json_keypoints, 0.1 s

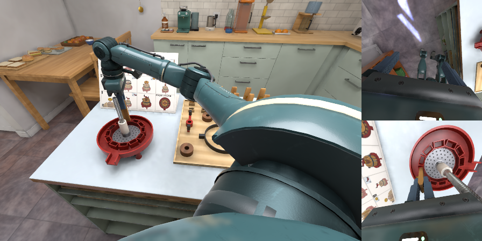R 583 -299 158, 0 1 -100, -74 67 0, 11. L 413 225 341, 0 0 -100, 0 -100 0, 110. Base. Head -50 41. Camera 84 -64 512, 49 -58 -66, -76 -65 0
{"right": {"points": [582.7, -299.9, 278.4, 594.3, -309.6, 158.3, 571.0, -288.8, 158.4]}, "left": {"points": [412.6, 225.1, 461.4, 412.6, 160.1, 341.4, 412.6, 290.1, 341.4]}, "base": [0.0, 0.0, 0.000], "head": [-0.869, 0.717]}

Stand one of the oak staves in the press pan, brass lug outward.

{"right": {"points": [582.7, -299.9, 278.6, 598.4, -313.3, 158.5, 566.9, -285.1, 158.7]}, "left": {"points": [412.8, 225.4, 461.5, 412.8, 160.4, 341.5, 412.8, 290.4, 341.5]}, "base": [-0.2, -0.1, 0.000], "head": [-0.867, 0.717]}
